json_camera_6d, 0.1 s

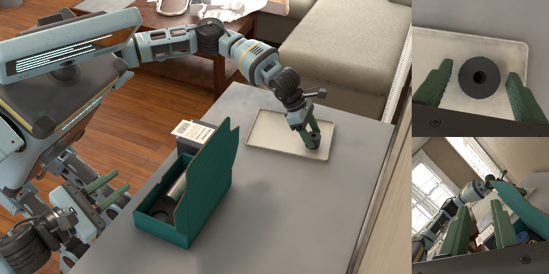R -174 89 884, 70 -54 47, 66 74 -14, 26. L 336 1 1390, 50 77 39, -41 61 -68, 65. Base. Camera 949, -2 -76 -65
{"right": {"position": [-0.174, 0.089, 0.884], "rotation": [0.271, -0.407, -0.872, 0.659, 0.739, -0.141], "gripper": 0.026}, "left": {"position": [0.336, 0.001, 1.390], "rotation": [0.766, -0.183, -0.616, -0.406, 0.605, -0.685], "gripper": 0.065}, "base": [0.000, 0.000, 0.000]}

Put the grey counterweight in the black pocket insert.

{"right": {"position": [-0.174, 0.089, 0.884], "rotation": [0.271, -0.407, -0.872, 0.659, 0.739, -0.141], "gripper": 0.026}, "left": {"position": [0.335, 0.001, 1.390], "rotation": [0.766, -0.183, -0.616, -0.406, 0.605, -0.685], "gripper": 0.037}, "base": [0.000, 0.000, 0.000]}
